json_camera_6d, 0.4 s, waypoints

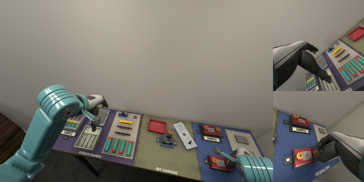R 405 309 502, 0 73 69, 83 -39 41, 11, tips 14 32 124, 24 58 125, 6 59 125. L -152 104 486, 0 73 68, -18 67 -72, 96, tips 15 12 123, 21 -106 124, 4 -106 125. Base. Camera 1411, 0 -73 -69
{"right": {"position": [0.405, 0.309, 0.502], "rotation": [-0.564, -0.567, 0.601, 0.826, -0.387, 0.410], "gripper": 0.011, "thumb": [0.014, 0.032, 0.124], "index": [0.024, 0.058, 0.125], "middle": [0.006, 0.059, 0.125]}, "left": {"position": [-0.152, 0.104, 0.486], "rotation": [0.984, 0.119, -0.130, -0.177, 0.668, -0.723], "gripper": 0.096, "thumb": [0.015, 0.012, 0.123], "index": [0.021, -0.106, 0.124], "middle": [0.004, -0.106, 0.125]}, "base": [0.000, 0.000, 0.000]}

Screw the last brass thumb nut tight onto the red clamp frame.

{"right": {"position": [0.411, 0.297, 0.514], "rotation": [-0.588, -0.554, 0.589, 0.809, -0.403, 0.428], "gripper": 0.013, "thumb": [0.014, 0.031, 0.124], "index": [0.024, 0.059, 0.125], "middle": [0.006, 0.060, 0.125]}, "left": {"position": [-0.152, 0.104, 0.486], "rotation": [0.984, 0.120, -0.130, -0.177, 0.668, -0.723], "gripper": 0.096, "thumb": [0.015, 0.012, 0.123], "index": [0.021, -0.106, 0.124], "middle": [0.004, -0.106, 0.125]}, "base": [0.000, 0.000, 0.000]}
